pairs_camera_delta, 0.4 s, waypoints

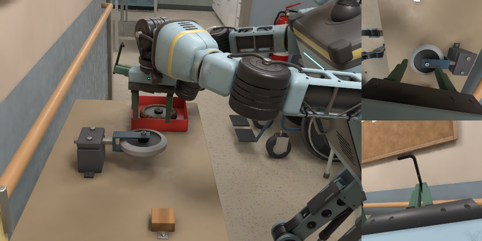R -169 -141 1094, -93 -18 -33, -21 -48 85, 6. L -73 -11 1005, -6 90 43, -99 -10 6, 70. Base. Camera 580, 6 -90 -43

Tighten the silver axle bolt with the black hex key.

R: position x=+5 y=+9 z=-20 rotation rx=+10.4 ry=-12.4 rz=+7.7 grip=-6 | L: position x=+4 y=-2 z=-4 rotation rx=+1.0 ry=-15.8 rz=-7.4
